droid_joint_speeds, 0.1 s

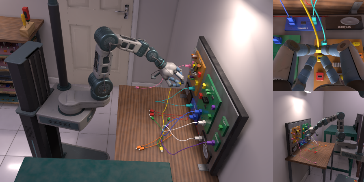R joints -20 -17 -1 123 21 12 -31, 655 247 266, 74 13 -66, 33 78 53, 21, tips 0 -21 155, 20 0 155, 0 20 158, -20 0 158. Torso joints 581. Base. Camera 528 -918 1068, -9 78 -62, 98 18 9

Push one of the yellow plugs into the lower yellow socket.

[0.02, 0.09, 0.44, -0.53, -0.07, 0.06, -0.08, 0.96, 0.000, 0.000, 0.000, 0.000, 0.000, 0.000, 0.000, 0.000, 0.000, 0.000, 0.000, 0.000, 0.000, 0.000, 0.000, 0.00]
